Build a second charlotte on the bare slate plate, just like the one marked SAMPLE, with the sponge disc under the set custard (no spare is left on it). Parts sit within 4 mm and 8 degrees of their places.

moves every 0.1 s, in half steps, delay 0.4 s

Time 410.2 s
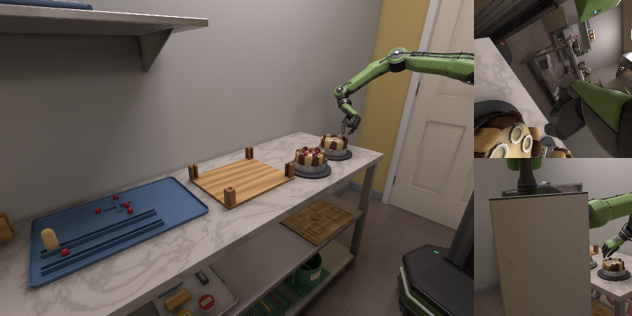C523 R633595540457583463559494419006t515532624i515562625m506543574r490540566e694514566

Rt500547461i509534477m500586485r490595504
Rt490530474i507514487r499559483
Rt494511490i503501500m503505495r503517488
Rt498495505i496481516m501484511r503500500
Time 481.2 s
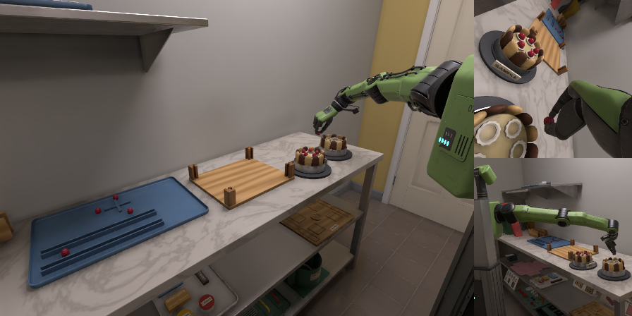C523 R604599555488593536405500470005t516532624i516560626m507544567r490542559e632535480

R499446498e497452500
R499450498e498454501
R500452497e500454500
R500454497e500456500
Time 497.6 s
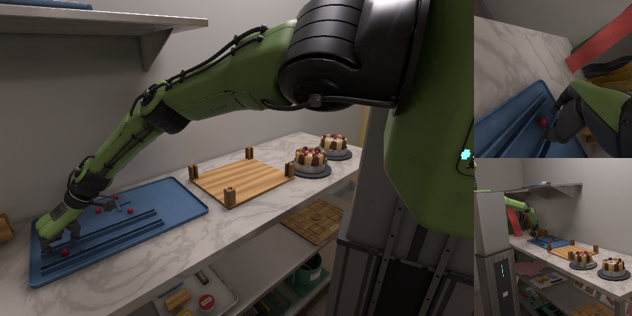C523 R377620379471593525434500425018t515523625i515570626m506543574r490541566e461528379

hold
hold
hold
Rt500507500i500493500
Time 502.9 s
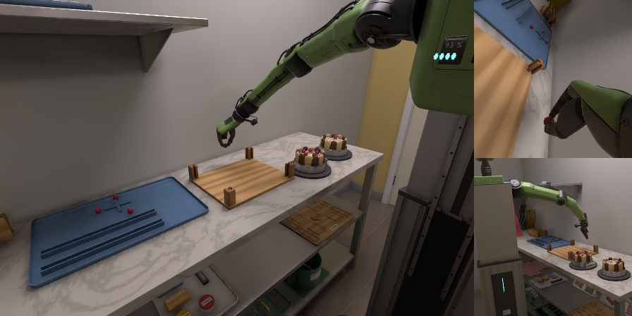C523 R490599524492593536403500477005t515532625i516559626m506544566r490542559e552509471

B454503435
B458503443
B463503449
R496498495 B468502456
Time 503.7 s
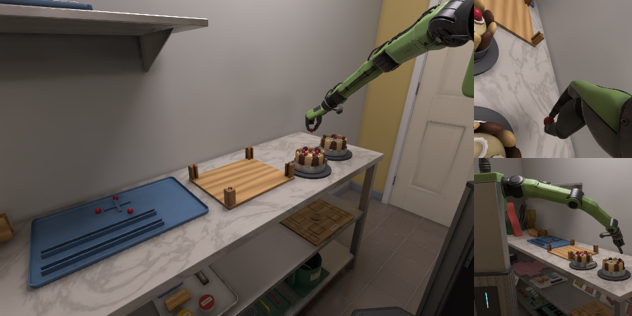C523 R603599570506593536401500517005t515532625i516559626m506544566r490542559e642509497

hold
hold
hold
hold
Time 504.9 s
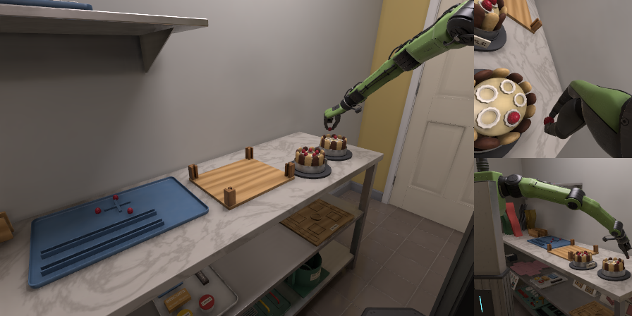C523 R624599572509593536403500524005t515532625i516559626m506544566r490542559e663508498

R489470470497446500500
R488468466498444501500
R491468463498444501500
R493468462501444502500
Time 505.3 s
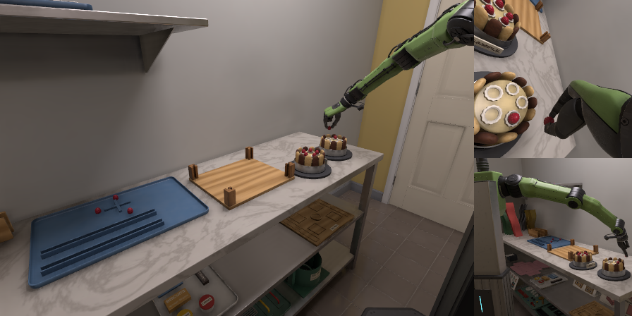C523 R622596570504593536400502505005t515532625i516559626m506544566r490542559e662507498

R494472464501450502500
R495476471500460503500
R498484478500474503500
R499490486500484503500
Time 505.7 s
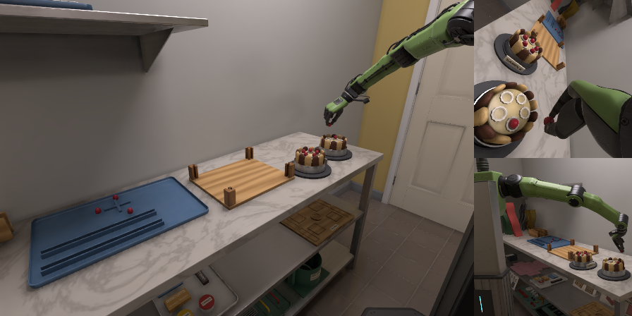C523 R620589563488593534407501464005t515532625i516559626m506544566r490542559e660505499

R499496493500492500500
hold
hold
hold
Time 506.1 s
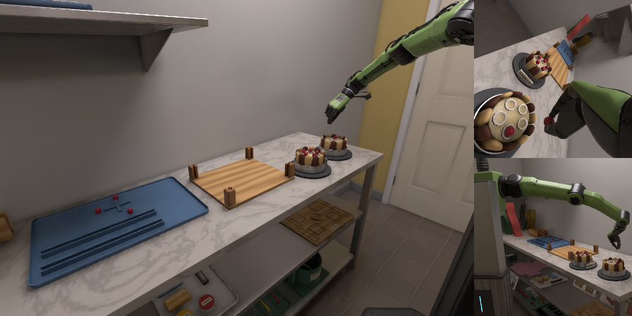C523 R618585557478593530419500441005t515532625i516559626m506544566r490542559e659503500

R500508500e500510500
R500524500e500526500
R500540500e502540499
R500552500e502546499
R500558500e504550499
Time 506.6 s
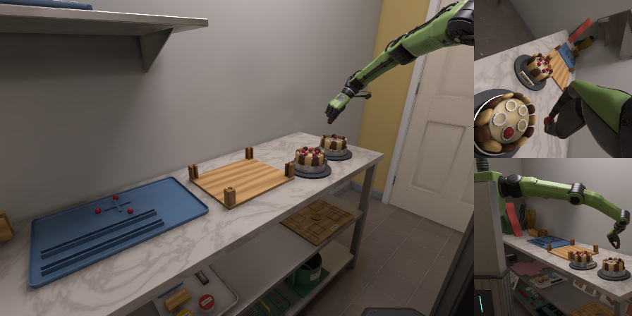C523 R618585557478593530420500439005t515532625i516559626m506544566r490542559e658503500

R500554500e504548499
R498544501e500546500
R500540503e500544500
R500534503e496542501
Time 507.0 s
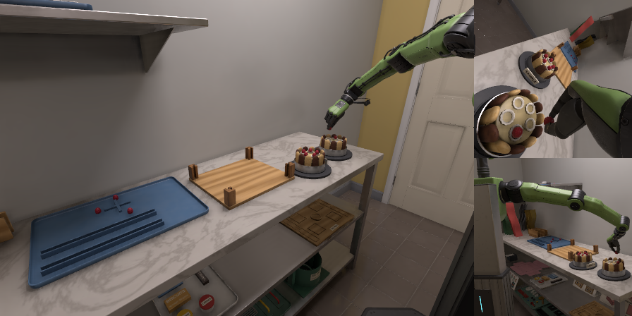C523 R618594557478593530420500440005t515532625i516559626m506544566r490542559e659510500

R498518501e498526501
hold
hold
hold
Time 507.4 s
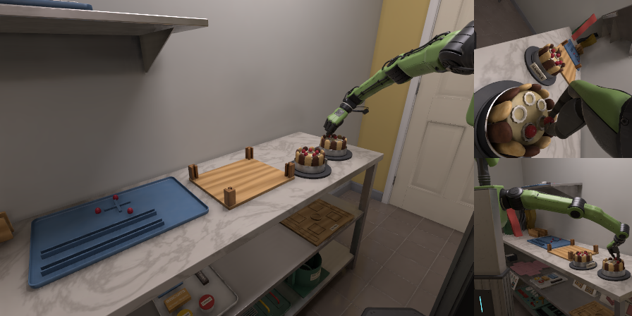C523 R618604557478593530420500440005t515532625i516559626m506544566r490542559e659520500

R502502499
Ri501493498
Rt500503499i500497499
Rt500499500i500501500
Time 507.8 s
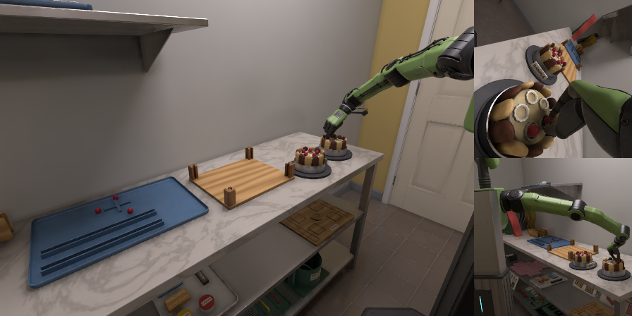C523 R618605557478593530420500439005t515532625i516559626m506544566r490542559e658523500

Rt500498500i500502500
Rt500497500i500503500
Rt500496500i499504500
Ri499505500m500500502r500499502
Rt500499499i499503499m500501504r500499504
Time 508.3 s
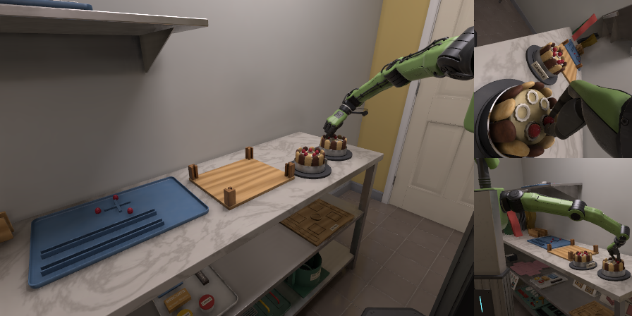C523 R618605557478593530420500440007t515531625i515560626m506544566r490542559e658523500

Rt500501499i500501499m500500504r500499505
Rm500501504r500500504
Rt500501500m500500502r500500503
Rm500500502
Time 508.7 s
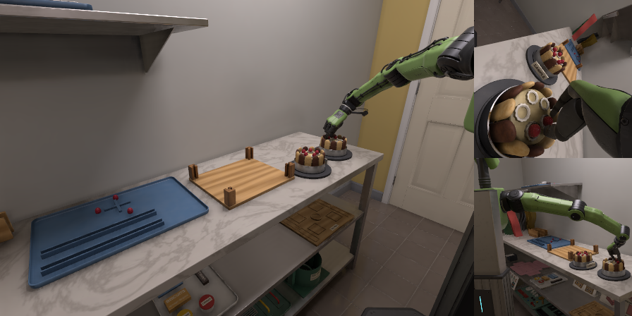C523 R618606557478593530420500440013t515527625i515565626m506544567r490541560e658523500

Rm500500502
hold
Rm500500502
hold
R500492500e500494500
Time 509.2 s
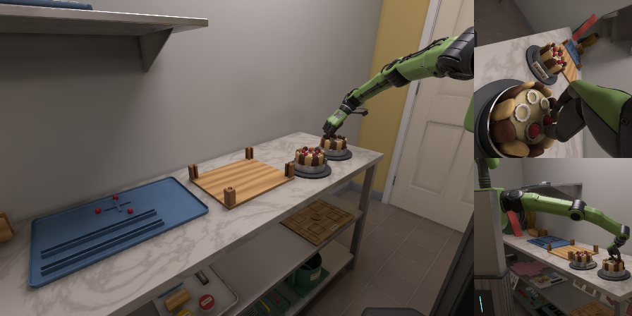C523 R618605557478593530420500440011t515528624i515565625m507544572r490541566e658523500

R500478500e500480500
R499466498e500468500
R500464497e502464499
R500474497e502474499
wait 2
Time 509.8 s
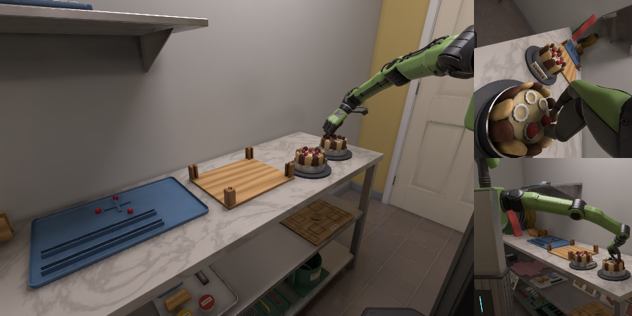C523 R618603557478593530420500440011t515528624i515565625m507544574r490541566e658522500

hold
hold
hold
B500500503
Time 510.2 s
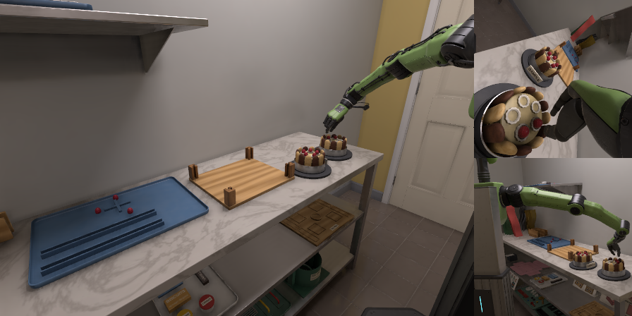C523 R618598557478593530420500440011t515528624i515565625m507544574r490541566e658516500

B500500515
B499500533
R494500499 B499500549
B500500559
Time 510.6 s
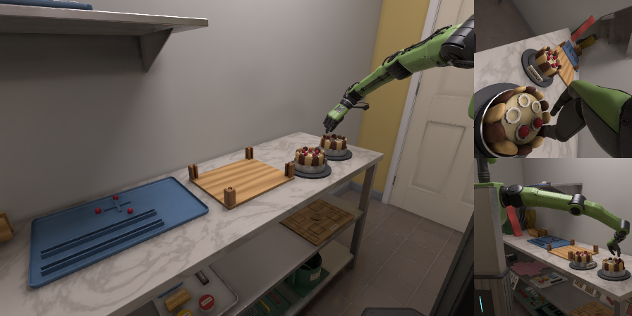C523 R618598557478593530420500439011t515528624i515565625m507544574r490541566e658516500

R495498497 B500500560
B499500551
B499500536
R507500502 B499500518
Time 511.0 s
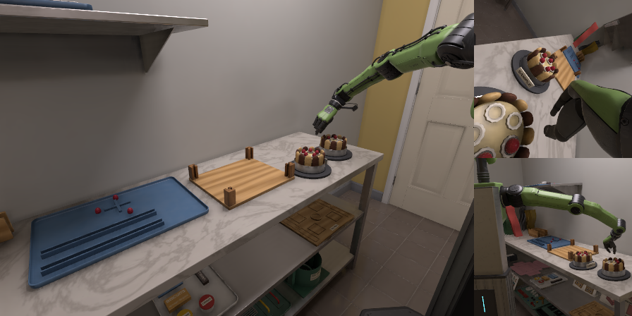C523 R599598551474593527427500431011t515528624i515565625m507544574r490541566e648516499

B502500506
R504500502 B509500504
B518500507
R493500498 B527500508
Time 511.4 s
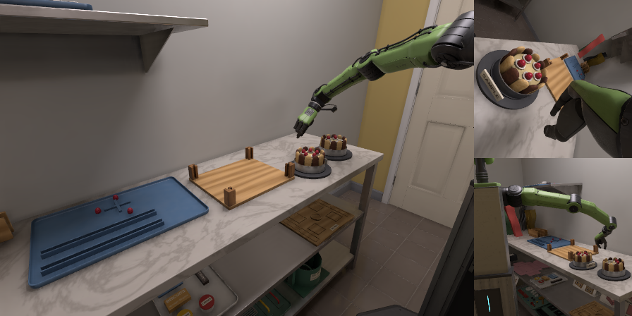C523 R575598541471593523437500422011t515528624i515565625m507544574r490541566e629516496

B534500509
B542500512
B549500517
R499500498 B554500521
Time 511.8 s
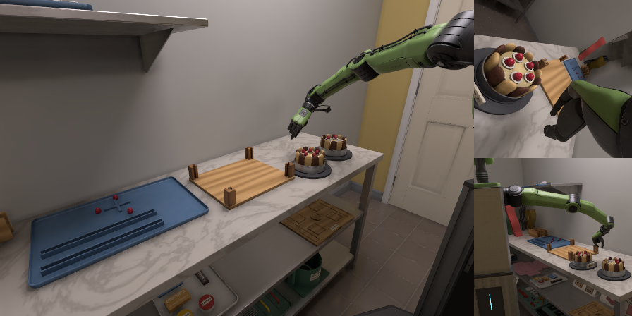C523 R565598537470593522440500420011t515528624i515565625m507544574r490541566e621516493

R495500497 B559500525
B564500528
B568500532
B569501535
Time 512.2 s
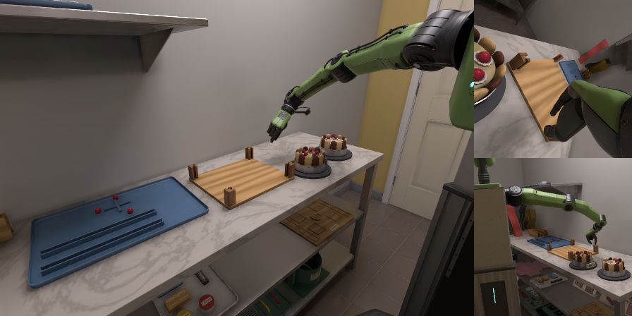C523 R537598526469593520445500416011t515528624i515565625m507544574r490541566e597516486

B571501537
B572501537
B571501537
B570501539
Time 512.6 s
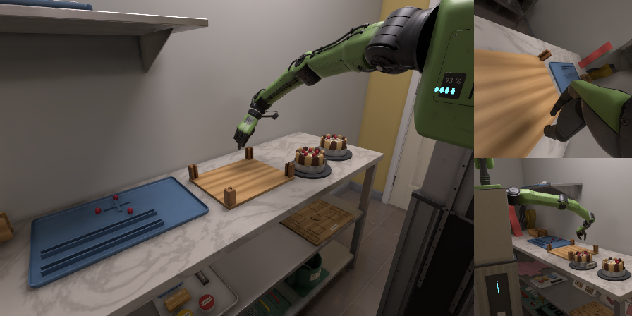C523 R496598506467593517453500412011t515528624i515565625m507544574r490541566e561516473

B567501537
R502498499 B564501536
B558501533
B553501530
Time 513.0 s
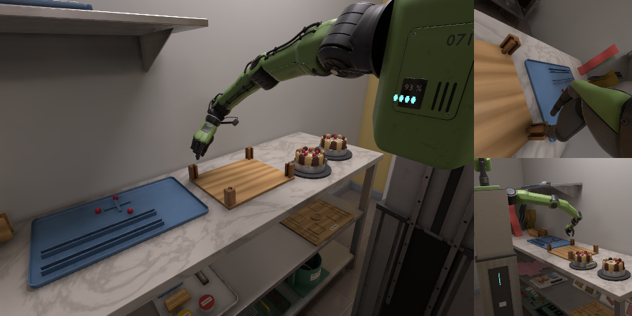C523 R453598479466593514463500407011t515528624i515565625m507544574r490541566e522516454

B547501526
B541501522
R504500502 B534500518
R504500502 B525500513
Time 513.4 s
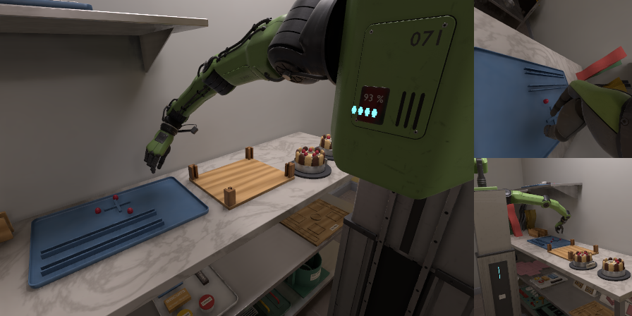C523 R417598451465593510472500404011t515528624i515565625m507544574r490541566e487516432

B517500509
B509500506
hold
hold
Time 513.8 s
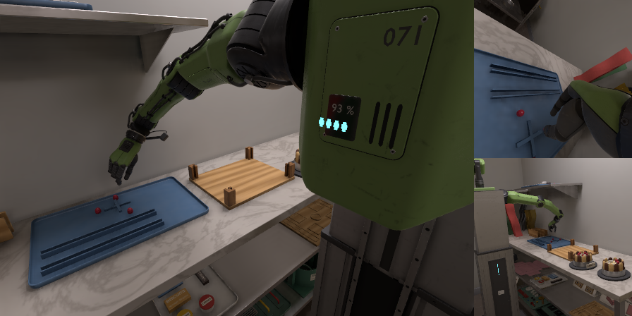C523 R397599432464593509478500402011t515528624i515565625m507544574r490541566e466516416

R501498502500502500500t500499500i500501500
R493498508502510499500t500495500i500505500
R484498515502520499500
R476498527500534497500
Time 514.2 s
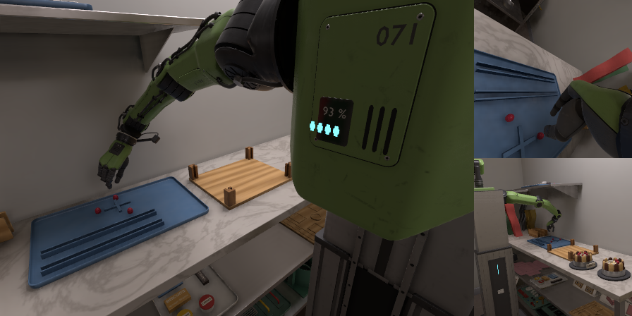C523 R393598428464593508480500402011t515528624i515565625m507544574r490541566e461516412

R470498537502546496500
R467496542502552496500
R465496543502554499500
R467496545501556502500
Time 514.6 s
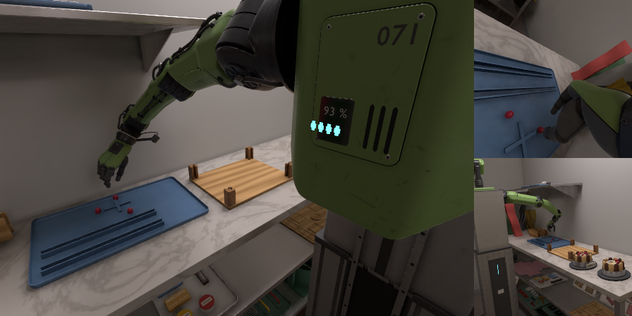C523 R391598431466593512470501405018t515524624i515569625m507544574r490541566e461516412

R470496542502556503500
R476496537501548504500
R483498529501540504500
R488498520501528504500
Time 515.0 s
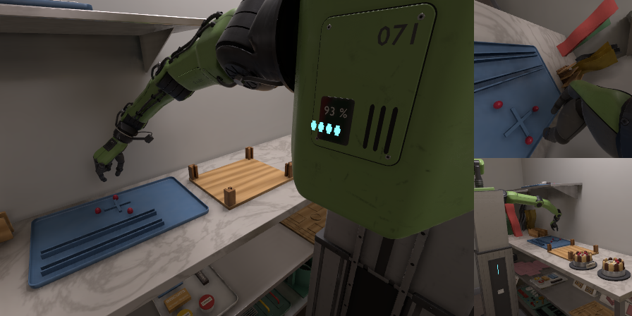C523 R385597440475594524436503424018t515524624i515570625m507544574r490541566e460516411

R492498512502516503500
hold
hold
hold
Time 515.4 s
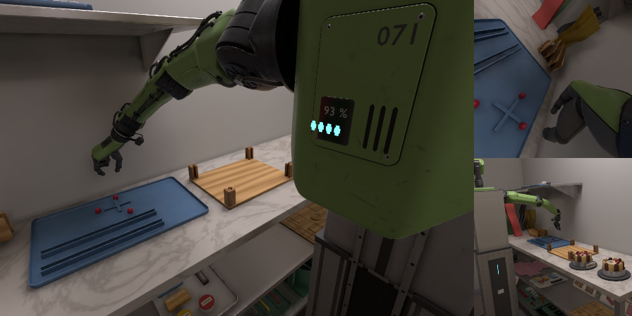C523 R381597448482593532414501449018t515524624i515570625m507544574r490541566e460515411

R496496498
R493492498
R495492497
hold
R501500502
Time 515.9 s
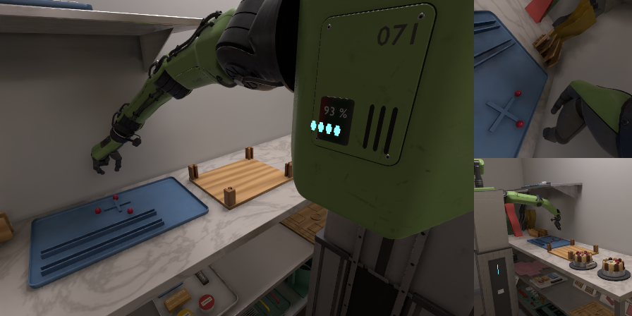C523 R380597449483593533412501453018t515524624i515570625m507544574r490541566e459515411

hold
hold
hold
R501498502
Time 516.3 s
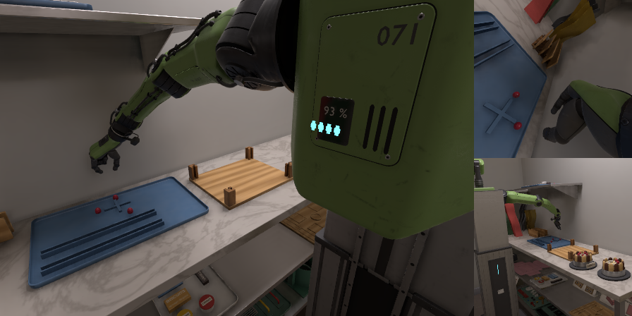C523 R379595449483593533412501453018t515524624i515570625m507544574r490541566e459514411

hold
hold
R502500499
hold
hold
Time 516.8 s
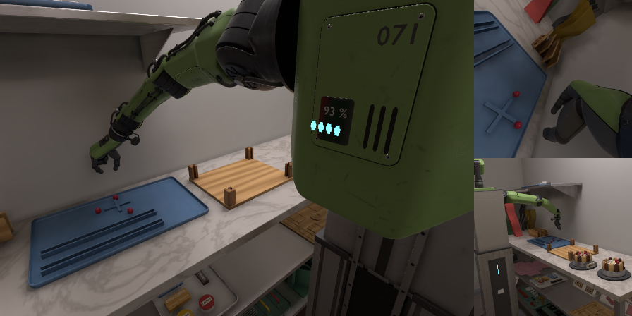C523 R379595449483593533412501453018t515524624i515570625m507544574r490541566e459514411

hold
hold
R499500498
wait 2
R499498498
hold
R502502499
R502514499e500514500
R500530500e500532500
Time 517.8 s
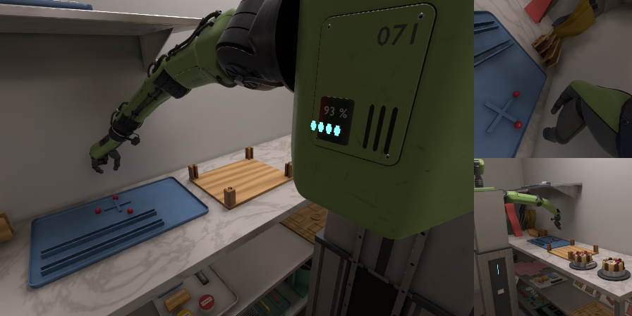C523 R379596449483593533412501453018t515524624i515570625m507544574r490541566e459514411

R498544501e500544500
R498552501e503550500
R500556500e504550502
R500552500e504548502
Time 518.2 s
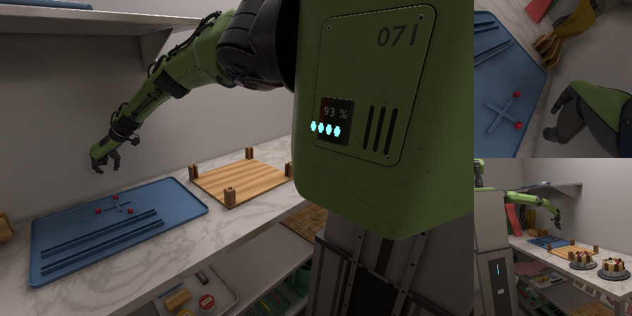C523 R379597449483593533412501453018t515524624i515570625m507544574r490541566e459515411

R498546501e501546502
R497546502e500546500
R497546500e500546500
R498546501e500546500
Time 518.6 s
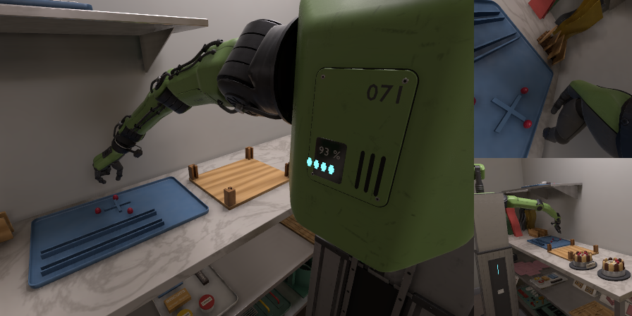C523 R379607449483593534412500453018t515524624i515570625m507544574r490541566e459525411

R498540501e499542498
R498528501e496534498
hold
hold
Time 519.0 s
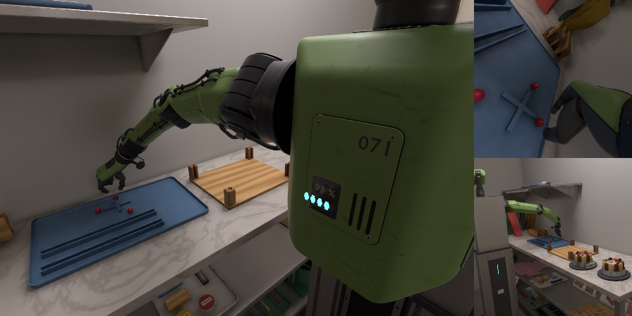C523 R379618449482592534412500453018t515524624i515570625m507544574r490541566e459536411

hold
hold
hold
Rt500505500i500497500
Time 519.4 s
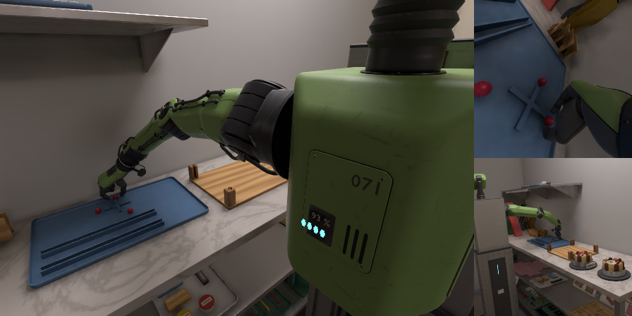C523 R379624449483593533412501453018t515524624i515570625m507544574r490541566e459542411

Rt500506500i500496500
Ri500496500
Rt500505500i500496500
Rt500504500i500496500
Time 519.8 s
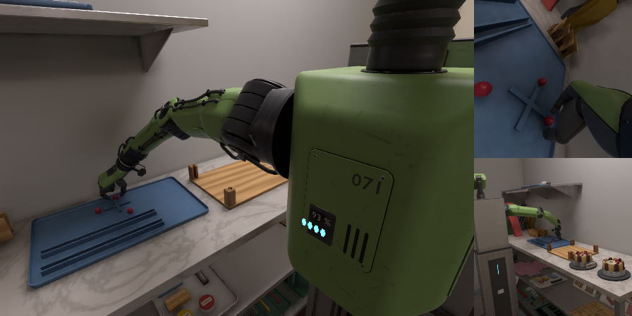C523 R379624449483593533412501453018t515524624i515570625m507544574r490541566e459542411

Rt500504500i500496500
Rt500504500i500495500
Rt499504500i500495500
Rt500501500i500499500
